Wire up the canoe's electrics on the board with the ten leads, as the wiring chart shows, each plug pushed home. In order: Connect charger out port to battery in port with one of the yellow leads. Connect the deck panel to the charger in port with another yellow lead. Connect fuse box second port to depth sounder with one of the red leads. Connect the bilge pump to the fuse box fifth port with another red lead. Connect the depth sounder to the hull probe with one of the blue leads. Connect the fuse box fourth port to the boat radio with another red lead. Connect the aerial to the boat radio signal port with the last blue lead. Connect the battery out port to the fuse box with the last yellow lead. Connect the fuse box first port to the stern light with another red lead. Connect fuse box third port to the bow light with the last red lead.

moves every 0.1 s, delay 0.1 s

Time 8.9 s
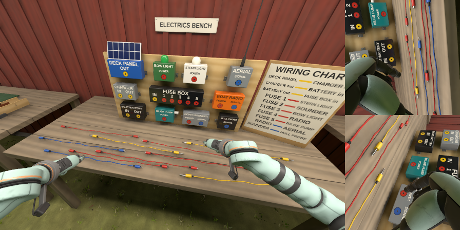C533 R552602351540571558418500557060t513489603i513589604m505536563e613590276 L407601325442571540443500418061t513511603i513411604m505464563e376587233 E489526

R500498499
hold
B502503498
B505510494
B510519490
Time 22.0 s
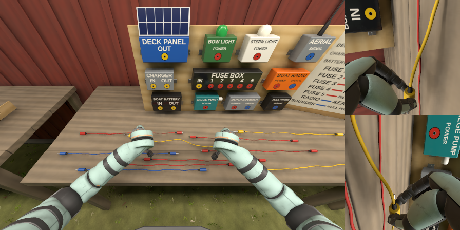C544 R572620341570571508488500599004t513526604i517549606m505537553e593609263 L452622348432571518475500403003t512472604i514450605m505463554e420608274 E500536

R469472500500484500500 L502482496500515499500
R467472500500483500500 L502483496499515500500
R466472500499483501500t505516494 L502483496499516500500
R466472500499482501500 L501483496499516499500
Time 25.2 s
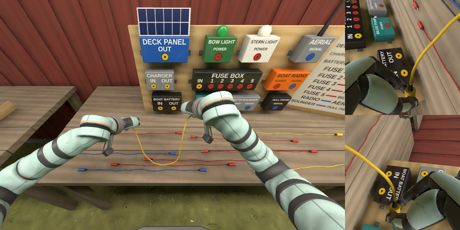C544 R521580344535574557414501551004t516526604i514549606m505538553e577593290 L456598345468574559411499454004t515472605i513449605m505462553e389585274 E500536

hold
Lm500500501
L501499499
R499499501500499500500t498515495 L503501501500502500500
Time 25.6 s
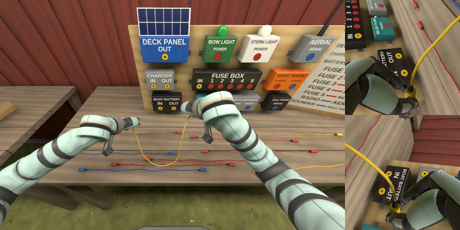C544 R521580344535574557414501551004t516526604i514549606m505538553e577593290 L456598345468574559411499454005t514473605i513449606m505463553e389585274 E500536

R497498505500496500500 L505503504500504500500
R493498509500493501500 L508507509500506499500
R490498514500490501500 L512512514500509499500
R487498518500486501500 L515516518500513500500t499491497i501509497
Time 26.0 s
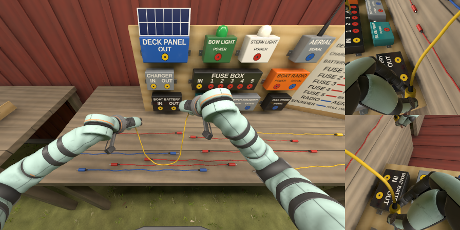C544 R518580348530575559410501544004t513526604i514549606m505538553e578592291 L459601348473574561408499461005t514473605i513449606m505463553e390585275 E500536

R484498521500483501500 L517518521499515500500t499490497i501510497
R483498523500483501500 L518520522499516499500t500488496i502512496m500500499
R483499523500483501500 L518520523500516499500t500487495i502513495
R482498522500484501500 L520518522500515499500t501485495i503515494
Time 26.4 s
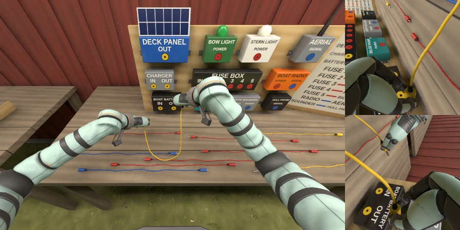C544 R511580358515575564402501521004t513526604i514549606m505538553e577588294 L467610358488575565402499482004t514472604i513449605m505463553e394586279 E500536

R480498521500486501500 L521515521500513499500t501484494i503516493
R478498519500490501500 L523510520500509500500i503516494
R477498517501493501500t502516495 L524506518500506500500
R479498515 L522502514
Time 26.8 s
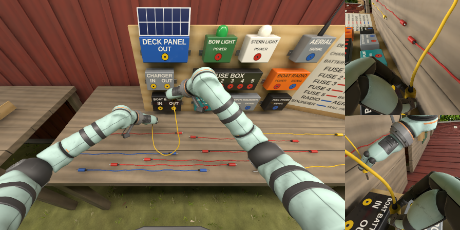C544 R501580367502576565400500503004t513526604i514549606m505538553e571583298 L477617368499575566400500499004t514472604i514450605m505463553e402585287 E500536

R483498512 L518499512500501500500
R489498509 L512498509t501486495i501515494
R495498507 L506497507t501491498i500510497
R498498504500500500500 L502498504t500493498i500508497
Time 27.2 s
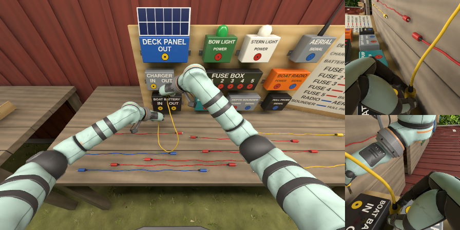C544 R495580373501575566400500501004t513526604i514549606m505538553e564579301 L483617373501576565400500501004t513472604i514449605m505463553e411584292 E500536

R500498502 L501498502i501507498
Lm500500501
hold
hold
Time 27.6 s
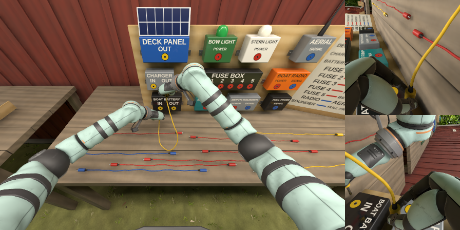C544 R495580375501575566400500501004t513526604i514549606m505538553e563578302 L483617374500576566400500501005t513473604i513449605m505463553e412584293 E500536

R500499502502500500500 L500498503501501500500
R500499506504500500500 L500497508501502500500
R500499509506501500500 L501497512501502500500
R500498511506501500500 L501498513501502500500
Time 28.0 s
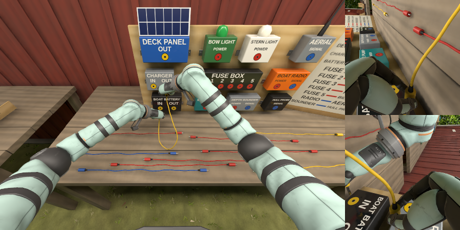C544 R494580377501573569400500501004t513526604i514549606m505538553e562578302 L484617377502575566400500503005t513473604i513449605m505463553e413583294 E500536

R500498510504500500500 L501498511
R500498507502500500500 L500498508
R500498505 L500497506501500500500
R501498504 L500498504
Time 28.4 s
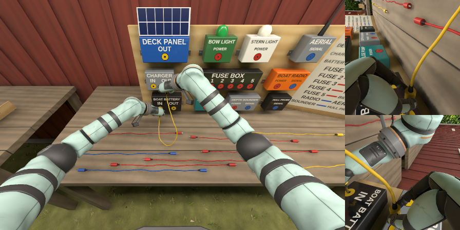C544 R494580381501569572400500502004t513526604i514549606m505538553e561577302 L484617382503575567400500504005t513473604i513449605m505463553e417582296 E500536

R501498503t503516494 L500498503
R501498502 L501498502
hold
hold
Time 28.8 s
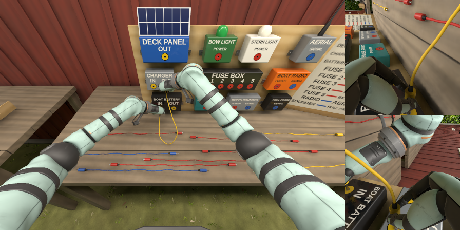C544 R494580383501569572400500502004t514526604i514549606m505538553e560576302 L484617384503574567400500504005t513473604i513449605m505463553e419581297 E500536

hold
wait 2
R501499501t503524490i504475487m500500501 L500498501t501488497i502512496
R501499504t504532485i506469481 L500498503t501484495i503516494
R501498507t505532484i507468480 L500499506500500501500
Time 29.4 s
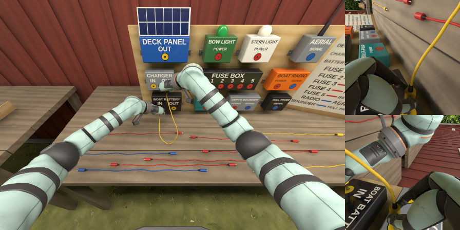C544 R494580384501569572400500502004t514526604i514549606m505538553e560576303 L484617384503574567400500504004t513473604i513449605m505463553e419581297 E500536

R501498509500500498500t505533484 L500499509500500502500t501483494i503518493
R502499510500501494500i507469481m500500499 L500499510500500506500t500480492i503521491m500500499
R502501512500501490500 L500500511500500510500t500476490i503524489
R502501511500500491500 L500500510500500509500t501473487i504527486
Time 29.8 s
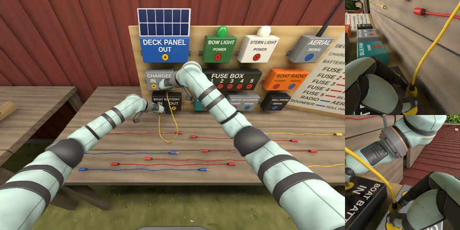C544 R495579388504569572400504502004t515526604i513548605m505537553e558573305 L483617388500574567400496504003t515472604i515450605m505463553e423579301 E500536

R503500509 L499499509500500505500t500471486i506529484
R504501509500501504500 L499501509500499497500t500469483i507532481
R505502509500501512500t500533483 L498502508500499488500t499469484
R506502508500501516500 L497502508500499483500t500469483
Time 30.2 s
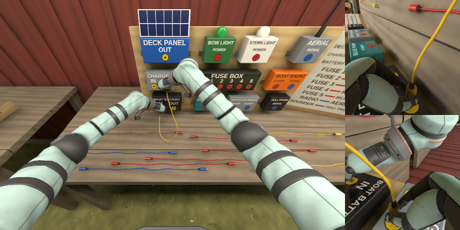C543 R494579390507569572400509502003t518526604i513548605m505537552e556570307 L484617391496574567401491505002t517471604i513450605m505463552e426578304 E500536

R506502508501501517500 L496502508501500483500
R505503509501500515500 L497503507501500486500
R505503509500500511500 L498503507500499490500
hold
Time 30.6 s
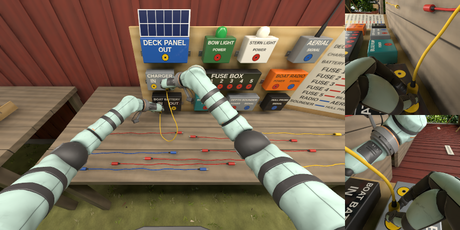C543 R495579390491568572401486501003t518527604i513548605m505537552e560576305 L483617391514573567401514505001t519470604i513450605m505463552e425583300 E500536

L500503507500499498500
hold
hold
R502503508500501497500 L500502507500499504500
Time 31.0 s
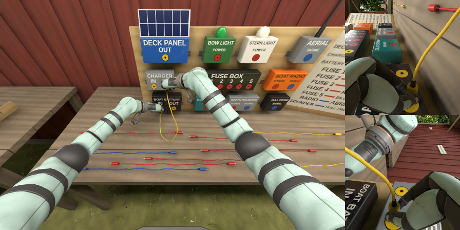C543 R495579391488568572402481501003t518527604i513548605m505537552e560578305 L483617391518572567402519505001t519470604i513450605m505463552e425585300 E500536

R502503508500501493500 L501502508500499508500
R502503508500501488500 L501502508500499512500
R501503508500501485500 L501502508500499515500
R501502508500501483500 L501502508500500517500
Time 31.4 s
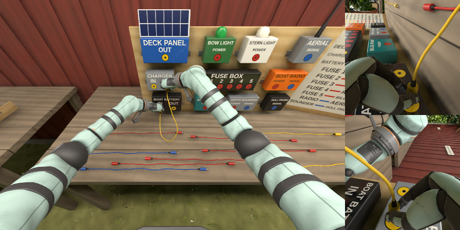C543 R495579390495569572400491501003t518527604i513548605m505537552e559575306 L483616391510574567400509505001t520470604i513450605m505463552e425582301 E500536

R502502508500501484500 L501502508500500516500
R503502508500501489500 L500503508500499510500
R503502508499501497500 L498503508
R504502508499501506500 L497503508499499495500
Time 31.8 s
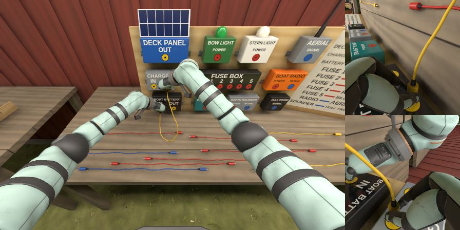C543 R495579390509568573401512502003t518527604i513548605m505537552e556569308 L484616392495574567401489505001t521470604i513451605m505463552e427577304 E500536

R505502508500501513500 L497503508499499487500
R505502508500501516500 L496504508500499484500
R505502507500500516500 L497504508501499484500
R505502507500500513500e503515494 L498504508500499487500
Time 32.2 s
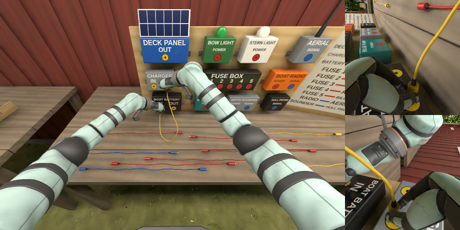C543 R495579391498569572400496502003t518527604i513548605m505537552e558573306 L483616392506574567400504505000t521470603i513451605m505463552e425580302 E500536

R505503506500501510500e501512495 L498504507500499490500
hold
R503502506500501502500
L500504505500499500500
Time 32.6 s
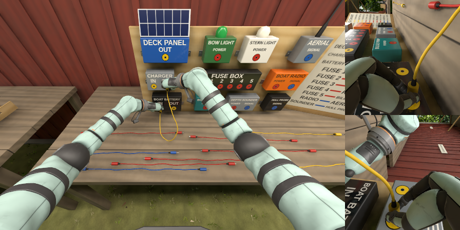C544 R495580391488568572402481502003t517527604i513548605m505537552e559578304 L483616392517572567402519505000t521470603i513451605m505463552e426584300 E500536

hold
hold
R503502506500500496500
R502502507500500492500
